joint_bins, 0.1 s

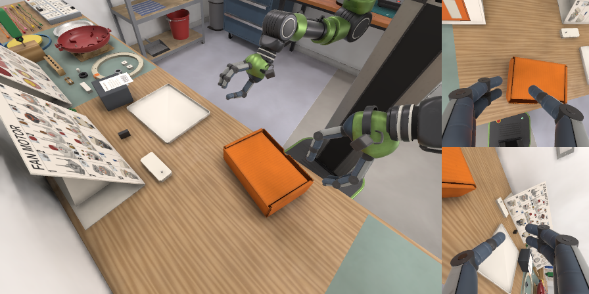R joints 7 -14 120 11 -75 3, 556 -249 983, 95 -4 -32, 30 -23 93, 33, tips 0 -25 145, 12 25 146, -12 24 146. L joints -1 7 112 51 -92 93, 568 106 1008, 41 -19 -89, -8 -98 17, 43, tips 0 30 145, 12 -29 147, -12 -29 147. Torso joints 692. Base. Camera 882 162 1391, -35 -48 -80, -81 59 1

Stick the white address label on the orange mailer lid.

131 128 127 130 130 121 67 128 128 128 128 128 128 128 128 128 128 128 128 128 128 128 88 128 128 128 128 128 128 128 128 128 128 128 128 128
